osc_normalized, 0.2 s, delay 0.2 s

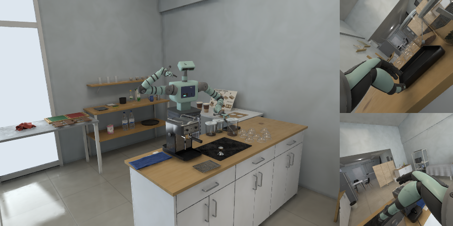R 307 -297 593, 76 53 -38, 62 -76 19, 81, tips 13 -10 103, 18 89 104, 3 90 105. L 411 303 59, 46 9 -89, -87 -18 -46, 20, tips 13 -23 105, 20 -55 105, 5 -56 105. Base. Camera 2293 -1379 784, -86 44 -24, 46 89 -3

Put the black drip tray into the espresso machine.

[0.000, 0.000, 0.000, 0.000, 0.000, 0.000, -1.00, 0.000, 0.000, 0.000, 0.000, 0.000, 0.000, 0.000, 0.000, 0.000, 0.018, -0.031, 0.023, -0.047, 0.014, -0.014, 0.49, 0.000, 0.000, 0.000, 0.000, 0.000, 0.000, 0.000, 0.000, 0.000, 0.000, 0.000, 0.000]
